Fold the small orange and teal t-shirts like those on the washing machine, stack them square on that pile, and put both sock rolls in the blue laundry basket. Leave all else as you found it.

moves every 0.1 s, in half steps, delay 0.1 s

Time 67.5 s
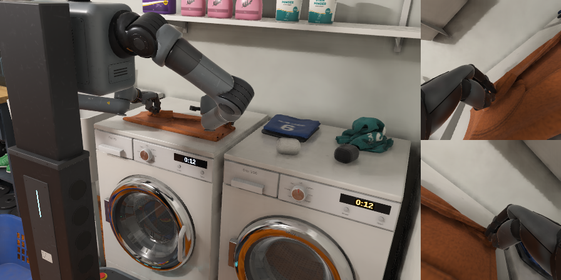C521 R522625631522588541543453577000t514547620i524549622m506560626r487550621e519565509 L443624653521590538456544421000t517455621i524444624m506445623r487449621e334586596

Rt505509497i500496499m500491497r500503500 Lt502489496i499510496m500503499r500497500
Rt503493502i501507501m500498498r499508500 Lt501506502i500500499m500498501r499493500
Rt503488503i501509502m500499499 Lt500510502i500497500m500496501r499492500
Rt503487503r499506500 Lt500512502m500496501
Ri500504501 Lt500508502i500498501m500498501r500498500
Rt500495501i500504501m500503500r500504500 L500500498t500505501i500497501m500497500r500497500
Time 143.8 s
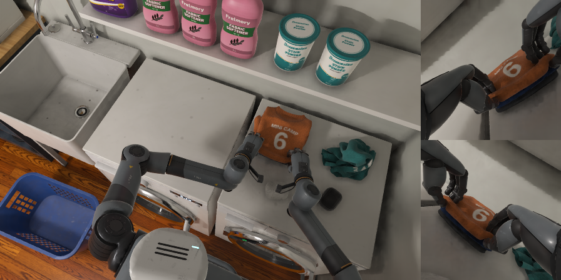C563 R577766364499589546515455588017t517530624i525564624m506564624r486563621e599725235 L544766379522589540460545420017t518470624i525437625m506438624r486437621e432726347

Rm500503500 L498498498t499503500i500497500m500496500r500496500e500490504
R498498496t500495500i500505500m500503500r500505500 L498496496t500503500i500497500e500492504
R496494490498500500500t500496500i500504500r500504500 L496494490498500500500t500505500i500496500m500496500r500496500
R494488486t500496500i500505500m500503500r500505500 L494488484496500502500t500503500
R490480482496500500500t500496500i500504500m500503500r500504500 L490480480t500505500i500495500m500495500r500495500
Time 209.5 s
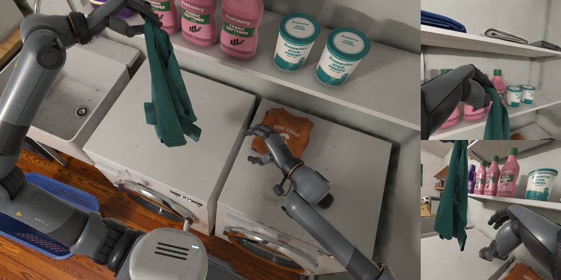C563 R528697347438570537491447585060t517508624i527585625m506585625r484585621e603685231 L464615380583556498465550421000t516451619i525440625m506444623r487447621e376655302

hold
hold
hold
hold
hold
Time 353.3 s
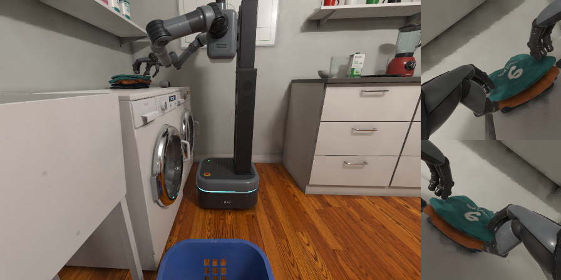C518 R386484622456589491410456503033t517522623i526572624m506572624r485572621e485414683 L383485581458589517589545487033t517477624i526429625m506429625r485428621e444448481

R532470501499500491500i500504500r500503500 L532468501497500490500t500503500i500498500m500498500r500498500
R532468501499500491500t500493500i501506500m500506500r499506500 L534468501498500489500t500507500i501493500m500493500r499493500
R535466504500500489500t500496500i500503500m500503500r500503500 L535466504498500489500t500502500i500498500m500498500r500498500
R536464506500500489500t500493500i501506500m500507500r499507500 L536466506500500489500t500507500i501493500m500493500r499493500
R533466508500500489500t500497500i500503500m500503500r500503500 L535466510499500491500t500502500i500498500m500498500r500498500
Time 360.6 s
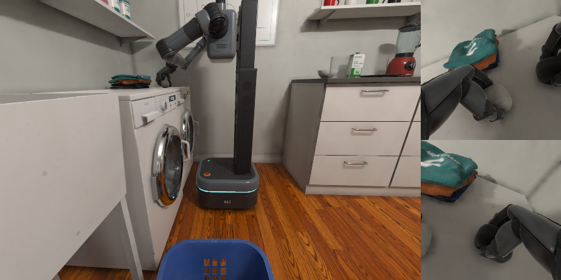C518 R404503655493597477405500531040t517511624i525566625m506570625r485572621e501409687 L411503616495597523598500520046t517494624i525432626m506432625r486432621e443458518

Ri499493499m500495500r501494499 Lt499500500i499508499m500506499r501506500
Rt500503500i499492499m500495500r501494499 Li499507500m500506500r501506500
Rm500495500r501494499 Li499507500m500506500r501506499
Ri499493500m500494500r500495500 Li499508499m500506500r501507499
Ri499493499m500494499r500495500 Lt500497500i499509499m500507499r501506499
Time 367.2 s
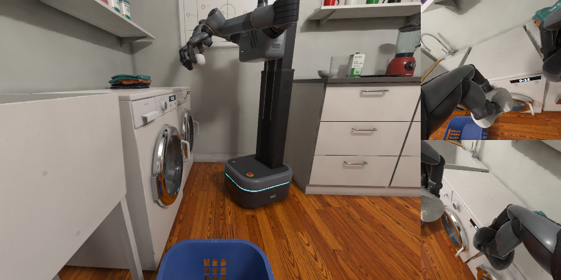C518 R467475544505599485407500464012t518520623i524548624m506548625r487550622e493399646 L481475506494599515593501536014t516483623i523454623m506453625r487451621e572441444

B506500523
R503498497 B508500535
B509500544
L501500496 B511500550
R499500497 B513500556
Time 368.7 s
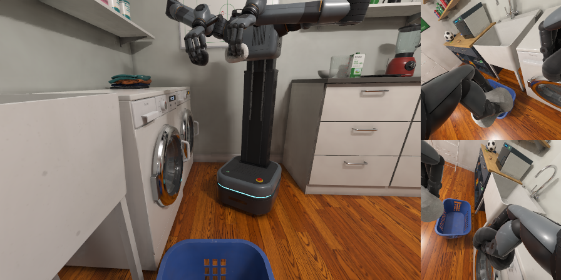C518 R495476453514599492451500413012t518520623i524548624m506548625r487550622e450399549 L530476433486599508549500587014t516483623i523454623m506453625r487451621e640441444

B518502578
B517501574
B516501568
B515501562
B513501555
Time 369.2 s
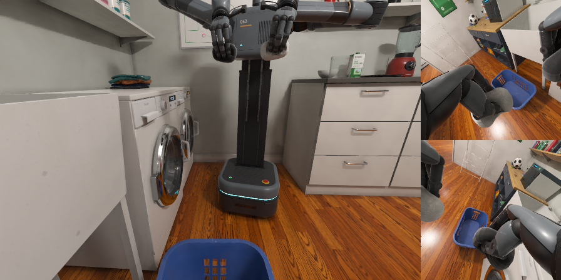C518 R520476429515599496473500404012t518520623i524548624m506548625r487550622e452399515 L559476418485599504526500596014t516483623i523454623m506453625r487451621e660441454

B511501547
B509501538
R497498503 L497498501 B507501530
B505501521
L497500501 B503501511
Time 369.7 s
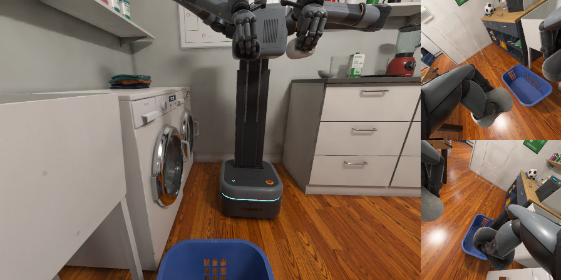C518 R538475416516599499489500401012t518520623i524548624m506548625r487550622e459399487 L579476412484599502511500599014t516483623i523454623m506453625r487451621e675441466

R497500501 L497500501
hold
hold
hold
L500500500
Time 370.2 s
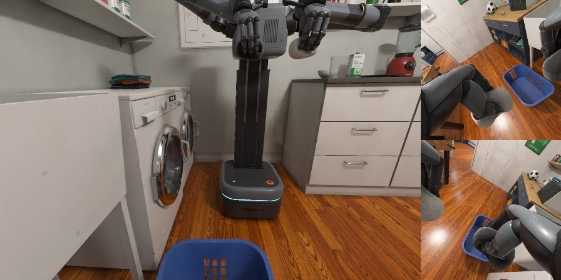C518 R539476416516599499490500401012t518520623i524548624m506548625r487550622e459399486 L579476412484599501510500599014t516483623i523454623m506453625r487451621e675441466

L500500500500502500500
hold
hold
B501500502
B505500508
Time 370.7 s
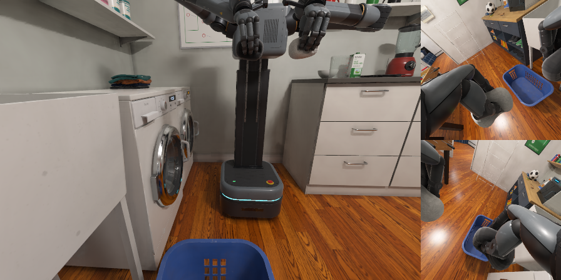C518 R539476416516599499490500401012t518520623i524548624m506548625r487550622e459399487 L579476412484599502511500599013t516483623i523454623m506453625r487451621e675441466

B510500517
B517500528
B523501537
R504502495 L503502497 B529501546
B533501551
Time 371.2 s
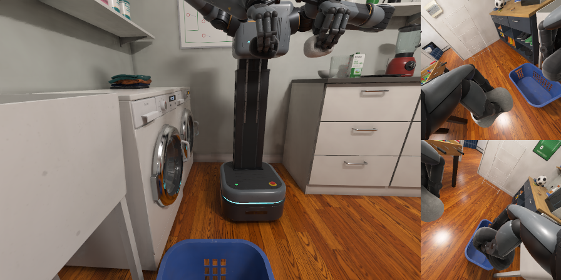C518 R551475405516599500500500400012t518520623i524548624m506548625r487550622e464399470 L592476405484599500501500600013t516483623i523454623m506453625r487451621e681441468

L503500499 B538502559
B542502568
B545503573
L504502499 B547503575
R504500501 B549504580
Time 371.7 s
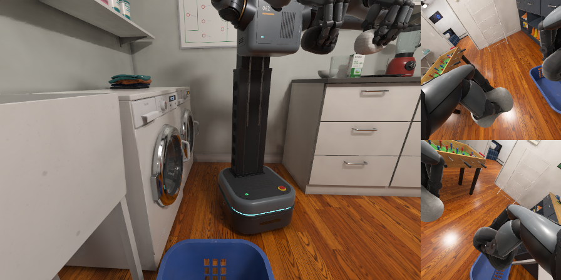C518 R586476382515599504524500403012t518520623i524548624m506548625r487550622e484399426 L626476391485599496476500597013t516483623i523454623m506453625r487451621e696441474

B548504579
B548504579
R501498503 B548503575
B547503574
B543503570
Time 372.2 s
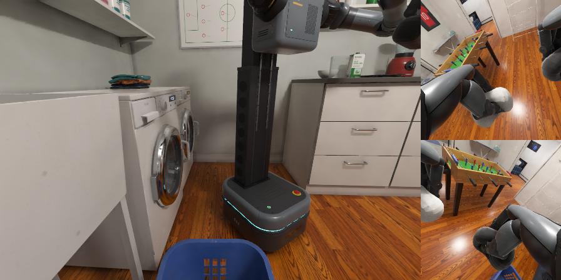C518 R636476367513599508552500414012t518520623i524548624m506548625r487550622e525399378 L670476388486599492449500586013t516483623i523454623m506453625r487451621e713441488

B540503566
B536503559
L499498502 B530502549
R496498501 B526502540
R494498500 B521501531
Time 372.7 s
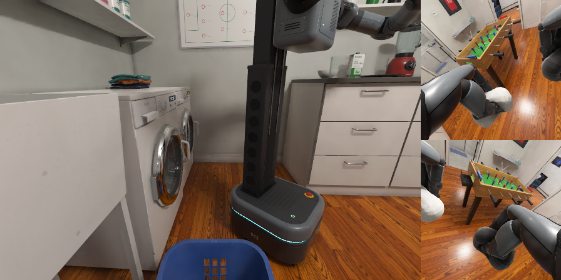C518 R675476366511599511570500429012t518520623i524548624m506548625r487550622e566399351 L703476394488599489430500572013t516483623i523454623m506453625r487451621e722441502

L496498499 B514501522
B508501513
R496498501 L496498501 B505501506
B514501502
B529501501
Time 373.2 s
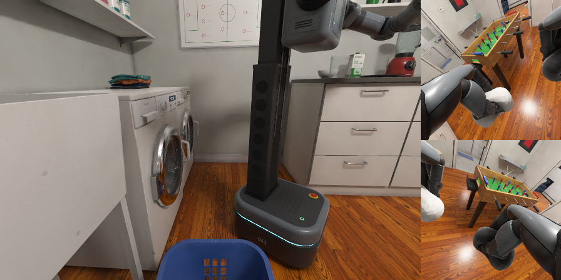C518 R684475366510599512574500433012t518520623i524548624m506548625r487550622e580399344 L711476396489599488427500568013t516483623i523454623m506453625r487451621e725441505

B541501498
R512508491 B546500494
B543500493
B532500494
B515500494
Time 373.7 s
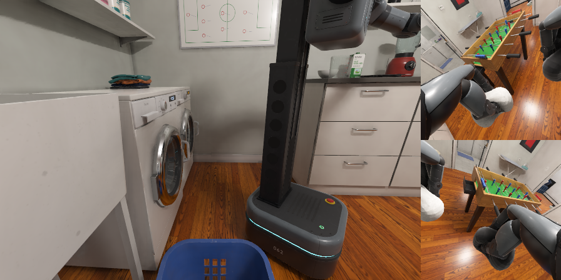C518 R703476351510599512575501433012t518520623i524548624m506548625r487550622e597399330 L730477381489599489426499567013t516483623i523454623m506453625r487451621e740441493

B505500492
B504500488
B509500482
L505504493 B515500472
B520499462
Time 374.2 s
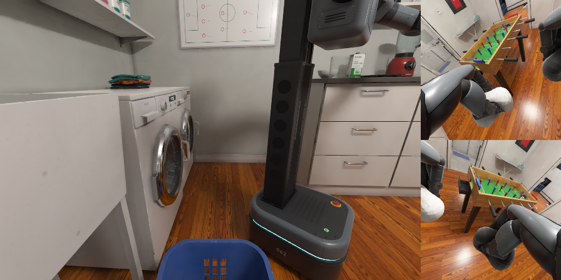C518 R700475346511599511571500430012t518520623i524548624m506548625r487550622e596399327 L728475375489599488429501570013t516483623i523454623m506453625r487451621e746441485

B524499451
R494500498 B527498443
L496498501 B531498437
B534497431
L501502496 B537497426
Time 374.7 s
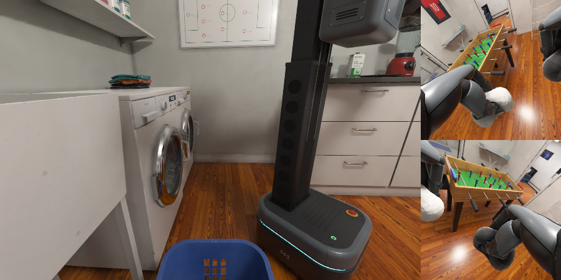C518 R687475319513599509555500417012t518520623i524548624m506548625r487550622e581399323 L721475341487599491445500584013t516483623i523454623m506453625r487451621e761441444

B540496422
L497500497 B542496420
R496498499 B542496418
B543496417
B544495416
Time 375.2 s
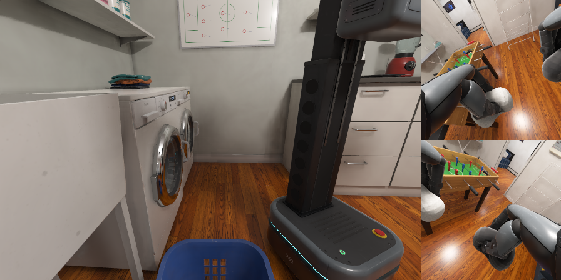C518 R662476290515599505531500405012t518520623i524548624m506548625r487550622e563399323 L701476303485599495470500595013t516483623i523454623m506453625r487451621e767441397

B545495417
B544496419
B542496425
B541496425
B539496428
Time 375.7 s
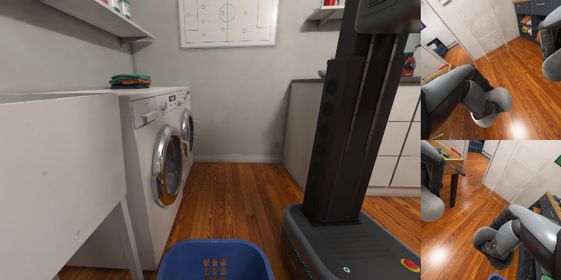C518 R622476265516599500497500400012t518520623i524548624m506548625r487550622e537399330 L662476264484599501504500600013t516483623i523454623m506453625r487451621e754441325

R499500502 B537497434
B534497440
B531497445
L503498503 B527497450
R501498503 B523498459
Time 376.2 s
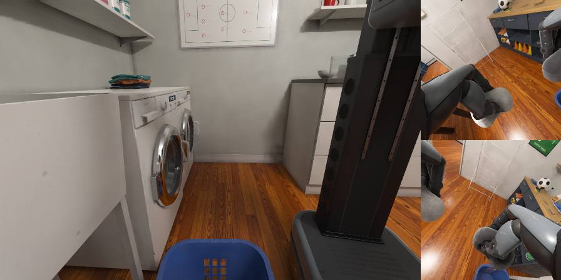C518 R593476257515599496476500403012t518520623i524548624m506548625r487550622e525399338 L632476247485599504525500597013t516483623i523454623m506453625r487451621e737441290

B519498467
B515498474
B510499482
R504498499 L504498501 B506499490
B502499494
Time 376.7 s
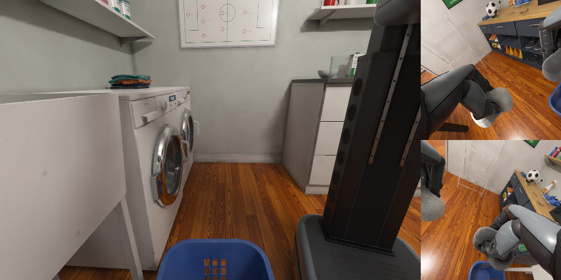C518 R578476255515599495466500406012t518520623i524548624m506548625r487550622e518399343 L616476241485599506535500594013t516483623i523454623m506453625r487451621e723441270

B500499491
B501499482
R497500503 B503499470
B504499462
B504498455
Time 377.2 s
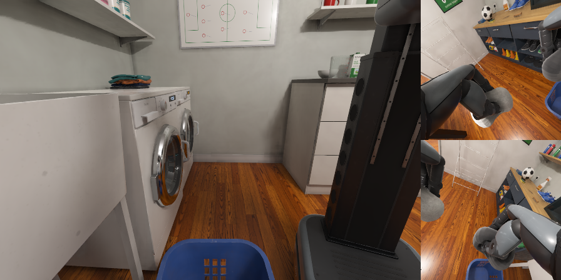C518 R571475258514599494460500408012t518520623i524548624m506548625r487550622e517399348 L608476242485599506541500591013t516483623i523454623m506453625r487451621e718441265

L497500501 B505498448
B505498442
B506498437
R497500501 B507498432
L497500501 B507498427
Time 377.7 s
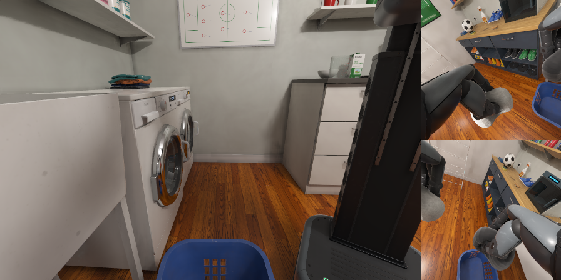C518 R547475274513599491441500419012t518520623i524548624m506548625r487550622e514399372 L579476249487599509560500580013t516483623i523454623m506453625r487451621e693441249

B507498424
B508498421
B508498420
B507498421
B507498424
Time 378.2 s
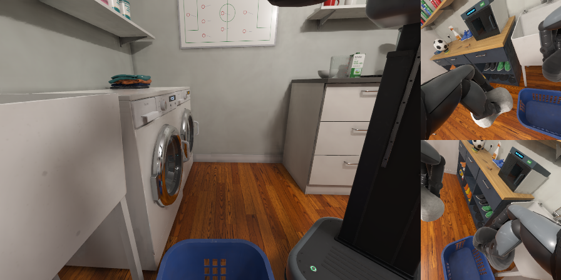C518 R520476302510599487420500441012t518520623i524548624m506548625r487550622e518399405 L544476269491599513581500559013t516483623i523454623m506453625r487451621e653441235

B507498424
B506498429
B505498433
B505498439
B504498444
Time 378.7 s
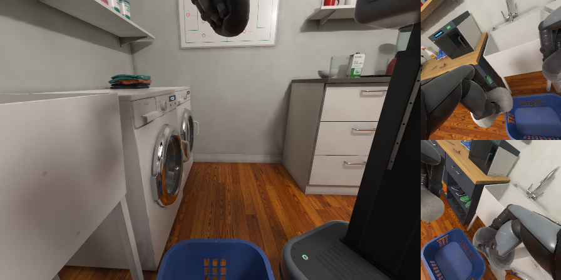C518 R504476336506599485406500467012t518520623i524548624m506548625r487550622e533399438 L517476298495599515594500533013t516483623i523454623m506453625r487451621e607441234

B503498453
B502498461
L503500497 B502498469
B501498478
R501500496 B500498488
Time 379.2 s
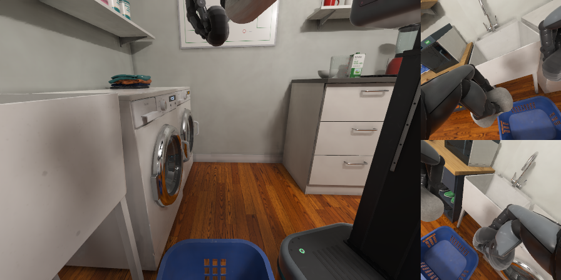C518 R500476353504599485402500479012t518520623i524548624m506548625r487550622e542399449 L508476313497599515598500520013t516483623i523454623m506453625r487451621e590441238

L501498498
L501498496
hold
hold
hold
